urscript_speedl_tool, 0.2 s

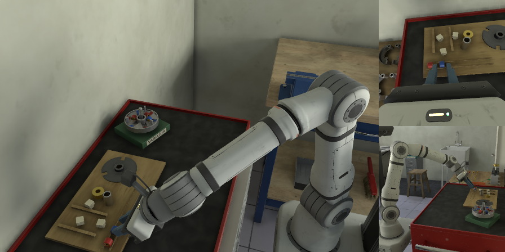R -154 662 463, -64 74 20, 29 0 96, 23. Base. Camera 708, 0 62 78, 100 0 0

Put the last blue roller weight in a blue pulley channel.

speedl(in_tool([0.001, 0.001, 0.049, 0.00, 0.00, 0.00]), a=5)
rq_move(202)
set_base([0.000, 0.000, 0.00])
